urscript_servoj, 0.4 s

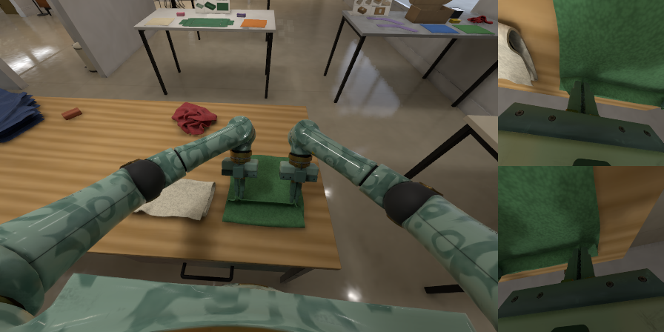R joints 57 16 -65 67 132 -142 -76, 406 -119 884, -56 0 -83, -1 -100 0, 3. L joints 58 7 -66 60 129 -141 -77, 406 62 885, -56 0 -83, -2 -100 1, 4. Torso joints 393. Base. Camera 122 6 1422, 60 5 -80, 8 -100 0
servoj([0.9898, 0.2768, -1.1315, 1.1651, 2.3033, -2.4830, -1.3349]) # right
rq_move(248) # right
servoj([1.0132, 0.1222, -1.1457, 1.0427, 2.2592, -2.4536, -1.3463]) # left
rq_move(246) # left
set_torso([0.393])
set_base([0.000, 0.000, 0.0000])

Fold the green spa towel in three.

servoj([1.0534, 0.1028, -1.1300, 0.7265, 2.3509, -2.5714, -1.4922]) # right
rq_move(255) # right
servoj([1.0953, -0.1077, -1.0929, 0.4639, 2.2116, -2.4978, -1.6245]) # left
rq_move(253) # left
